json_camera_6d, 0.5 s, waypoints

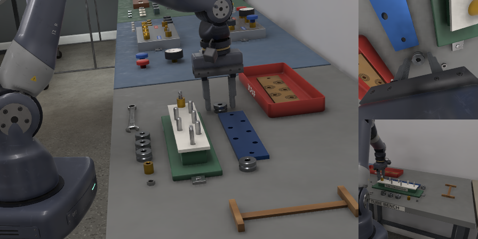R 95 -37 1372, 9 94 34, -99 12 -6, 46. Base. Camera 454, -9 -94 -34
{"arm": {"position": [0.095, -0.037, 1.372], "rotation": [0.094, 0.328, -0.940, -0.991, 0.120, -0.057], "gripper": 0.046}, "base": [0.000, 0.000, 0.000]}

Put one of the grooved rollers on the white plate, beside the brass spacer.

{"arm": {"position": [0.096, -0.033, 1.374], "rotation": [0.094, 0.329, -0.940, -0.991, 0.120, -0.057], "gripper": 0.006}, "base": [0.000, 0.000, 0.000]}
